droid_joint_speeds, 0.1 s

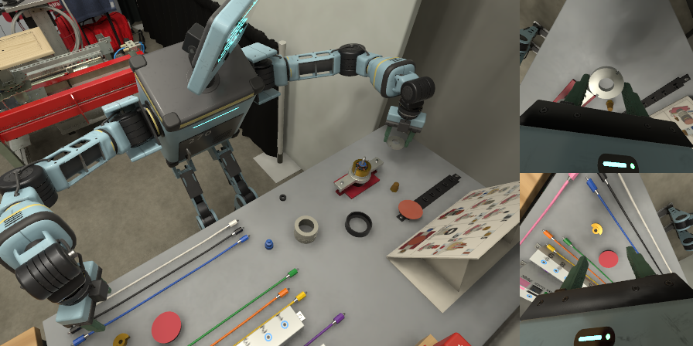R joints 148 62 -105 74 -80 103 -53, 536 -503 181, 0 0 -100, -90 44 0, 70. L joints 129 66 -89 80 92 -100 -45, 533 502 109, 0 0 -100, 86 52 0, 59. Torso joints 357. Base. Camera 921 -314 884, -54 34 -77, 57 82 -4

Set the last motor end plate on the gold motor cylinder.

[0.00, 0.00, 0.00, -0.01, 0.00, 0.00, 0.00, 0.37, 0.14, -0.29, 0.19, 0.26, 0.14, -0.33, 0.46, 0.56, 0.000, 0.000, 0.000, 0.00]
